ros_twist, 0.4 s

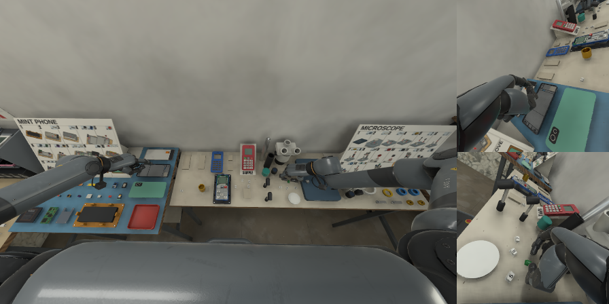R 458 -309 11, -1 0 -100, 36 93 0, 6, tips 17 30 108, 25 62 109, 6 44 75, -13 40 67. L 425 417 141, 1 0 -100, -82 57 -1, 0, tips 35 -77 95, 30 -110 121, 6 -40 65, -13 -37 59. Base. Camera 122 1 758, 56 1 -83, 2 -100 0

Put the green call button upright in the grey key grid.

right_twist: {linear: {x: 0.001, y: -0.001, z: -0.025}, angular: {x: 0.00, y: 0.00, z: 0.00}}
right_gripper: {position: 0.006}
right_thumb: {thumb_x: 0.000, thumb_y: 0.000, thumb_z: 0.000}
right_index: {index_x: 0.000, index_y: 0.000, index_z: 0.000}
right_middle: {middle_x: 0.000, middle_y: 0.000, middle_z: 0.000}
right_ring: {ring_x: 0.000, ring_y: 0.000, ring_z: 0.000}
left_twist: {linear: {x: 0.000, y: 0.000, z: 0.000}, angular: {x: 0.00, y: 0.00, z: 0.00}}
left_gripper: {position: 0.000}
left_thumb: {thumb_x: 0.000, thumb_y: 0.000, thumb_z: 0.000}
left_index: {index_x: 0.000, index_y: 0.000, index_z: 0.000}
left_middle: {middle_x: 0.000, middle_y: 0.000, middle_z: 0.000}
left_ring: {ring_x: 0.000, ring_y: 0.000, ring_z: 0.000}
cmd_vel: {linear: {x: 0.000, y: 0.000}, angular: {z: 0.000}}
